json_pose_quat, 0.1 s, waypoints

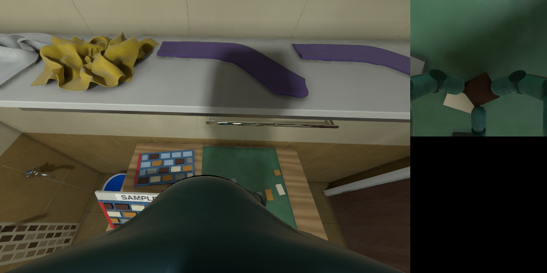R 176 -216 44, -3 -1 -100, -8 100 -1, 36, tips 0 -27 136, 22 13 136, -23 13 136. Base. Head 0 57. Camera 100 0 833, 54 0 -84, 0 -100 0
{"arm": {"position": [0.176, -0.216, 0.044], "rotation": [0.015, 0.039, -0.999, 0.005], "gripper": 0.036, "thumb": [0.000, -0.027, 0.136], "index": [0.022, 0.013, 0.136], "middle": [-0.023, 0.013, 0.136]}, "base": [0.000, 0.000, 0.000], "head": [0.001, 1.000]}

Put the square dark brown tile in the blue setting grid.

{"arm": {"position": [0.195, -0.199, 0.048], "rotation": [-0.002, 0.034, -0.999, 0.003], "gripper": 0.022, "thumb": [0.000, -0.021, 0.133], "index": [0.016, 0.009, 0.133], "middle": [-0.016, 0.008, 0.132]}, "base": [0.001, 0.000, 0.000], "head": [0.004, 1.000]}
